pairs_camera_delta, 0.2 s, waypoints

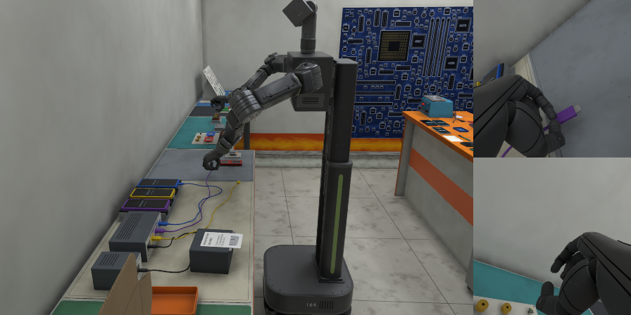R -125 -270 2152, -49 72 50, -72 -65 23, 7, tips 15 25 91, 15 53 92, 6 37 62, -8 34 55, -18 33 50. L -114 61 1723, 0 91 41, 100 -1 2, 0, tips 15 -31 91, 16 -44 92, 6 -37 57, -8 -35 51, -18 -34 46. Base. Camera 681, -1 -94 -34

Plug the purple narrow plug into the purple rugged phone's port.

R: position x=+0 y=+0 z=+0 rotation rx=+0.1 ry=+0.0 rz=+0.0 grip=+1 thumb thumb_x=+0 thumb_y=+0 thumb_z=+0 index index_x=+0 index_y=+0 index_z=+0 middle middle_x=+0 middle_y=+0 middle_z=+0 little little_x=+0 little_y=+0 little_z=+0 | L: position x=-6 y=-32 z=-38 rotation rx=+4.9 ry=-6.8 rz=-1.8 thumb thumb_x=+1 thumb_y=-5 thumb_z=-2 index index_x=+1 index_y=+4 index_z=-2 middle middle_x=+0 middle_y=+0 middle_z=+0 ring ring_x=+0 ring_y=+0 ring_z=+0 little little_x=+1 little_y=+0 little_z=+0
